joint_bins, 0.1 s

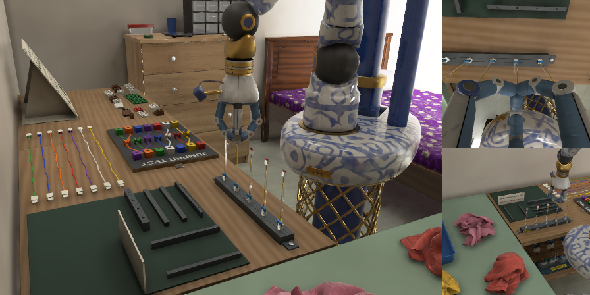R joints -30 13 -54 131 15 42 116, 363 -109 134, 0 0 -100, -87 -49 0, 0, tips 0 -7 133, 7 4 133, -7 4 133. Torso joints 481. Camera 1073 298 430, -79 -50 -36, -54 84 1

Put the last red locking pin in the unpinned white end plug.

129 129 129 129 129 127 127 1 128 128 128 128 128 128 128 128 128 128
